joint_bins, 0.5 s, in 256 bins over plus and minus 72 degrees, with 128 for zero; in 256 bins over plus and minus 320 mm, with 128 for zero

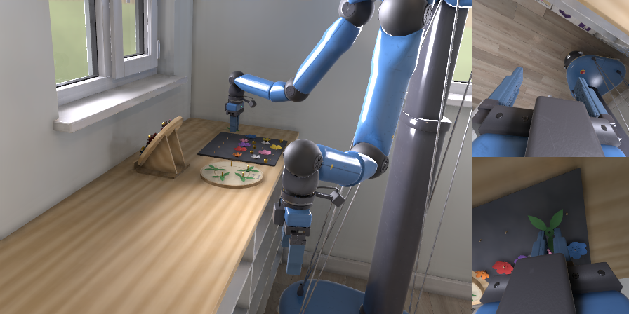R joints 44 27 67 0 -94 -21, 456 -576 54, 0 -1 -100, -38 -92 0, 15. L joints 47 3 107 0 -111 -47, 330 487 93, 0 0 -100, 0 -100 0, 94. Torso joints 713. Base. Camera 478 1282 603, -2 -94 -35, -100 0 6

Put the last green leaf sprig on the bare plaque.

105 104 165 128 116 193 33 128 128 128 128 128 128 255 128 128 128 128
